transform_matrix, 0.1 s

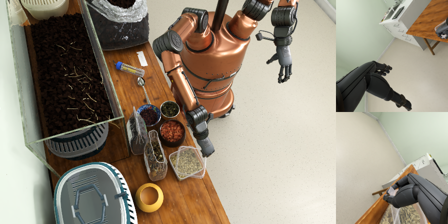R 608 -335 52, 0 -2 -100, 98 21 0, 0, tips 13 30 104, 14 46 105, 5 37 56, -9 35 49. L 462 -14 330, 0 0 -100, -100 0 0, 81, tips 13 10 103, 18 -89 104, 3 -89 105, -11 -90 102. Camera 929 -712 1180, -44 23 -87, 35 93 7
right matrix: -0.207 0.978 -0.002 0.608 0.978 0.207 -0.015 -0.335 -0.015 -0.005 -1.000 0.052; gripper: 0.000; thumb: 0.013 0.030 0.104; index: 0.014 0.046 0.105; middle: 0.005 0.037 0.056; ring: -0.009 0.035 0.049
left matrix: -0.002 -1.000 -0.001 0.462 -1.000 0.002 -0.002 -0.014 0.002 0.001 -1.000 0.330; gripper: 0.081; thumb: 0.013 0.010 0.103; index: 0.018 -0.089 0.104; middle: 0.003 -0.089 0.105; ring: -0.011 -0.090 0.102

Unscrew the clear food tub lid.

right matrix: -0.207 0.978 -0.002 0.608 0.978 0.207 -0.015 -0.335 -0.014 -0.005 -1.000 0.053; gripper: 0.022; thumb: 0.013 0.014 0.104; index: 0.013 0.062 0.105; middle: 0.005 0.038 0.060; ring: -0.009 0.034 0.053
